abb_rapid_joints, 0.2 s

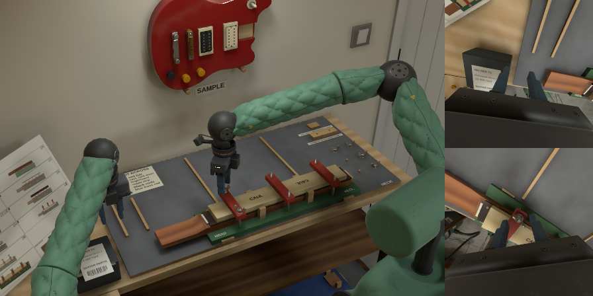R joints 121 12 -106 97 -61 78 32, 680 162 118, 0 0 -100, 73 -69 0, 44. L joints 107 73 -88 107 100 -105 35, 677 508 134, 0 0 -100, -1 -100 0, 38. Torso joints 485. Base. Camera -478 721 1150, 74 -35 -57, -44 -90 -1
T_ROB_R: MoveAbsJ [120.6,11.8,-106.5,97.4,-61.3,77.6,31.6], vmax, fine, tool0;
T_ROB_R: g_MoveTo 43.6;
T_ROB_L: MoveAbsJ [106.8,73.2,-88.4,107.0,99.7,-105.0,34.6], vmax, fine, tool0;
T_ROB_L: g_MoveTo 37.8;
Set_torso [485.3];
Set_base [0.0,0.0,0.0];

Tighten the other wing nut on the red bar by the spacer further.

T_ROB_R: MoveAbsJ [120.1,11.7,-106.8,97.9,-61.8,77.0,32.0], vmax, fine, tool0;
